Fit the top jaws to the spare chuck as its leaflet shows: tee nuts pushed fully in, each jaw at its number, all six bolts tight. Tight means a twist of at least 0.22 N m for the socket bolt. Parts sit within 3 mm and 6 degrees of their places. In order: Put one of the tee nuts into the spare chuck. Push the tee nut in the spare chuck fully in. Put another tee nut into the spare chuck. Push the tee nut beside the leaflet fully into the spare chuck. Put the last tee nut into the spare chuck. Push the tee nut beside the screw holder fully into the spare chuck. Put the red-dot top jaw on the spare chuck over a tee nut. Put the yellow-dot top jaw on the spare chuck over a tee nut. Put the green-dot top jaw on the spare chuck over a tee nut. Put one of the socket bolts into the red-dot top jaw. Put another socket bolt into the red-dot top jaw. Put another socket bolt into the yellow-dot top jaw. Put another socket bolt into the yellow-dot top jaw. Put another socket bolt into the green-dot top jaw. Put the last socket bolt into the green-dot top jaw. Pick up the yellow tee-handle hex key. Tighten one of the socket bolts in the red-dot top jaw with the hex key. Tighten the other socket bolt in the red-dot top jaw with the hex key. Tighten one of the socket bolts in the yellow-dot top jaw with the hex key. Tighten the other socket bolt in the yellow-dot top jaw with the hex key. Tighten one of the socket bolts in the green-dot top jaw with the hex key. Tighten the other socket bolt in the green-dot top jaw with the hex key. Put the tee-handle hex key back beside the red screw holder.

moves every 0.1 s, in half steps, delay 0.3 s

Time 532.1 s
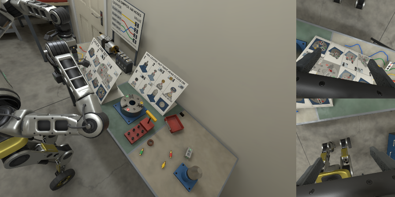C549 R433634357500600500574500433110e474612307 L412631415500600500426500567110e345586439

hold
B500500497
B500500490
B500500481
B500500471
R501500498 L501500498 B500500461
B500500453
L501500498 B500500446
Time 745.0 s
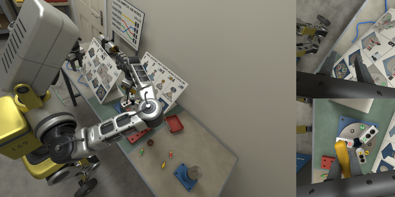C549 R499652384499600500519500598017e521596315 L415655422500600500540500592043e346616434

R500500500500386500500
R500500500500386500500
R500500500500388500500
R501500498501388498500
R500500500500386500500
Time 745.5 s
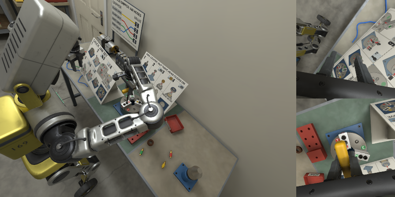C549 R499652384499600500422499562017e523601316 L415655422500600500540500592043e346616434

R500500500500386500500
R500500500500386500500e500506503
R500500500500386500500
R500498500500386500500
R500500500500386500500
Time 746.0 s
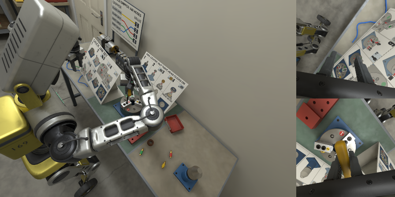C549 R500652384500600500413500450017e524605316 L415655422500600500540500592043e346616434

R500500500500388500500
R498500499500388500500
R500500500500386500500
R500500500500386500500
R500500500500386500500e500504503
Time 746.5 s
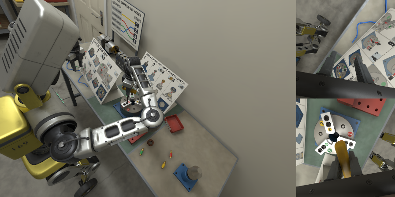C549 R499652383500600500504500400017e525609317 L415655422500600500540500592043e346616434

R500500500500386500500
R500500500500386500500
R500500500500386500500
R500500500500394500500
R500502500501436498500
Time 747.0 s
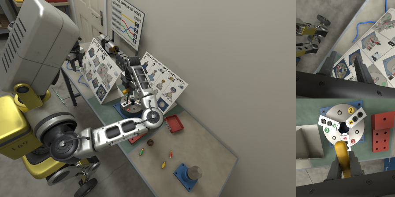C549 R499652384500600500586500448017e525612318 L415655422500600500540500592043e346616434

R500506500501478498500
R500508500
R500508500500508500500
R500506503500550500500
R500502503500594500500
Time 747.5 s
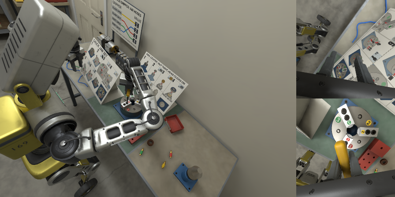C549 R499653383500600500600500497017e525614318 L415655422500600500540500592043e346616434

R500500500500612500500e500486494
R500500500503614500500
R500500500503614500500
R500500500500606500500
R500500500500566500500
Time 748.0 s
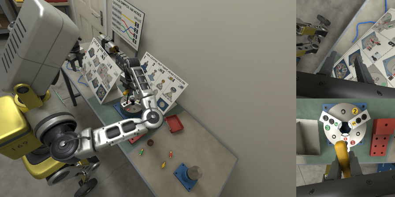C549 R499654383500600500567500425017e525612317 L415655422500600500540500592043e346616434

hold
R500500500
R500500500500500500500
hold
R500500500500508500500
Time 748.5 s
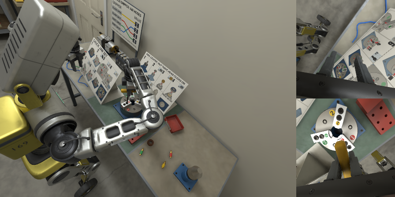C549 R499654383500600500521500402017e525611317 L415655422500600500540500592043e346616434

R500500500500546500500
R500500500500586500500
R500500500500602500500e497482497
R500500500500604500500
R500500500500604500500
R500500500500604500500
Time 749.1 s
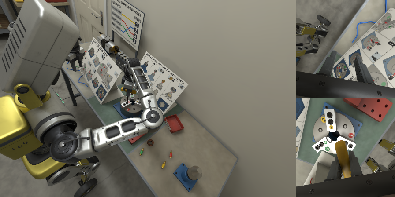C549 R499654383500600500458500409017e525609317 L415655422500600500540500592043e346616434

R500500500500606500500
R500500500500606500500
R500500500500604500500
R500498500500604500500
R499498502500606500500e495480496
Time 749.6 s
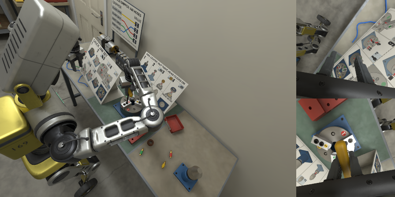C549 R499654383500600500401500487017e524606316 L415655422500600500540500592043e346616434

R499498502500606500500
R499498502500604500500
R500498500500604500500
R500498500500606500500
R500498500501602498500
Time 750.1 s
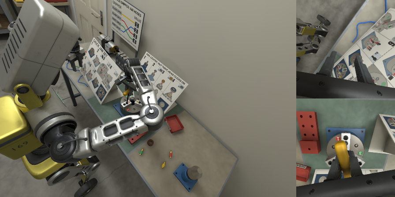C549 R500654384500600499436500577017e523602316 L415655422500600500540500592043e346616434

R499498502500584500500
R499498502500564500500
R500498500500556500500e495484496
R500498500503554500500
R500498500503554500500
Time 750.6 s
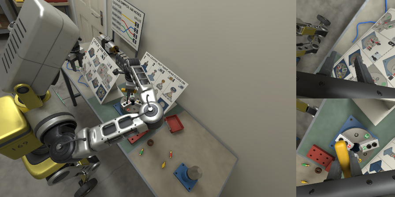C549 R500654384500600499511501599017e522599315 L415655422500600500540500592043e346616434

R499498502500554500500
R499498502500554500500
R499498502500552500500
R500498500502554501500
R500498500502550501500
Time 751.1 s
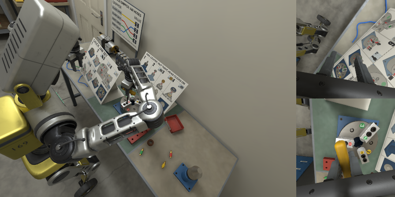C549 R499654384500600500558500581017e521596315 L415655422500600500540500592043e346616434

R499498502500532500500
R499498502
hold
hold
R500498500502492501500
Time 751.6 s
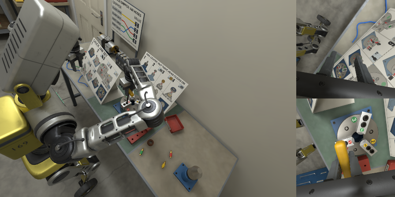C549 R499654384500600500579500561017e520595315 L415655422500600500540500592043e346616434

R500496500502482501500
R499490502500484500500
R499486502500484500500
R500490500502450501500
R501498498500412500500
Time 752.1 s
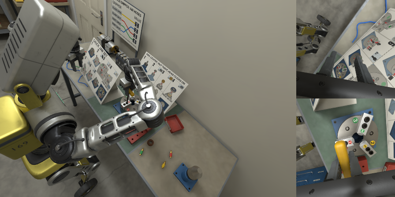C549 R499653384500600500572500569017e521595315 L415655422500600500540500592043e346616434

R500502500500394500500
R500502500500392500500
R500500500500392500500e504512501
R500500500501392498500
R500500500501390498500
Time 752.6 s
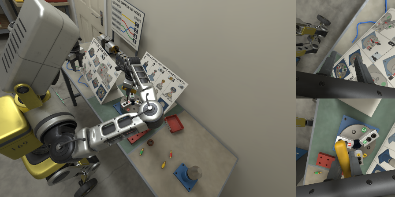C549 R499652384499600500504500600017e522599315 L415655422500600500540500592043e346616434

R498500499500390500500
R500500500500392500500
R500500500500400500500
R500502500500438500500
R500506500500478500500
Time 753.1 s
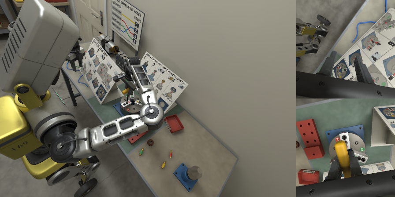C549 R499653384500600500411500545017e524603316 L415655422500600500540500592043e346616434

R500508500
R500508500
R500506500500506500500
R500502500500512500500
hold
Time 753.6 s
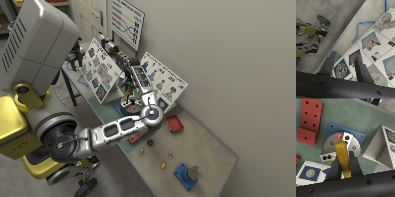C549 R499654384500600500404500529017e524605316 L415655422500600500540500592043e346616434

hold
R500498500500526500500
R500498500500552500500e497486497
R499498502500562500500
R499498502500560500500
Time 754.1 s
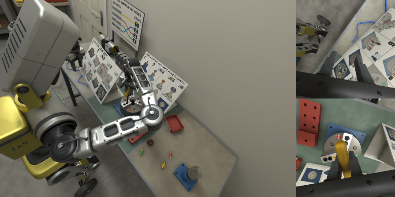C549 R499654384500600500411500545017e524605316 L415655422500600500540500592043e346616434

R500498500500546500500
R500498500502532501500
R500498500502524501500
R500500500500500500500
hold
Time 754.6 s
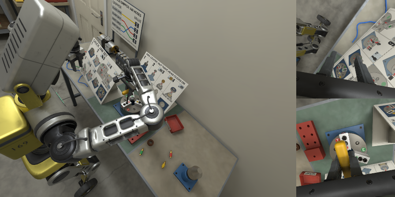C549 R499654383500600500437500577017e523603316 L415655422500600500540500592043e346616434

hold
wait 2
R500490500500496500500
R500480500500490500500
R500472500500484500500
R501472498501474498500
